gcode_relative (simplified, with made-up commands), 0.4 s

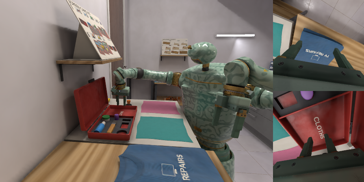R 579 -304 90, -10 -16 -98, 78 -63 3, 36. L 451 324 167, 20 1 -98, 38 92 9, 96. Base. Camera 969 608 427, -47 -85 -24, -87 49 1

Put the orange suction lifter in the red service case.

T1 G91 G1 X-63.9 Y-76.6 Z0.7 A6.8 B-5.6 C-4.5 S35.6
